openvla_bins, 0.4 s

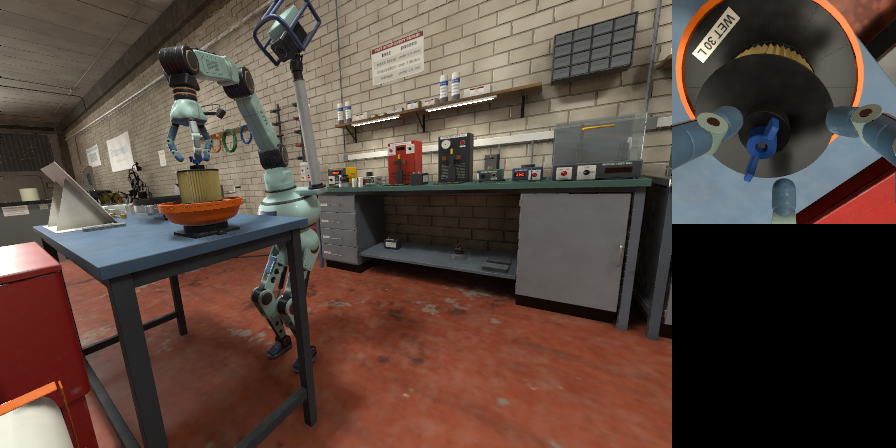R -410 -197 785, 7 98 17, -38 18 -90, 62, tips 0 -39 147, 34 20 147, -34 19 147. Base. Camera 1008, -7 -98 -18

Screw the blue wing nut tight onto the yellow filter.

133 131 106 127 108 124 113 128 128 128 128 128 128 128 128 128 128 128 128
